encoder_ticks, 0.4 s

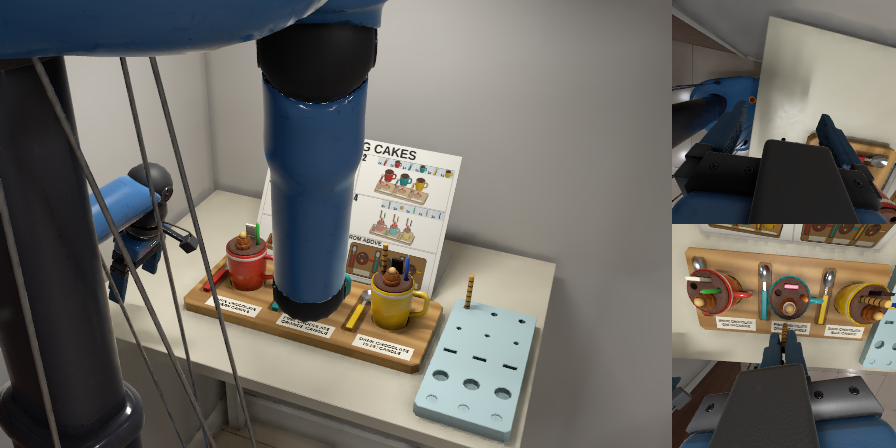R joints -39 10 109 -2 -111 10, 416 45 219, 13 6 -99, 46 -89 1, 9. L joints 6 -33 124 -16 -94 97, 216 294 102, -7 27 -96, 97 24 0, 94. Torso joints 845. Base. Camera -432 -582 843, 72 47 -51, 56 -83 3
1605,2161,3289,2022,784,2164,9,2120,1674,3464,1863,981,3152,94,845,0,0,2048

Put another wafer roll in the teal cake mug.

1614,2240,3160,2029,837,2159,9,2119,1673,3465,1863,981,3153,94,845,0,0,2048
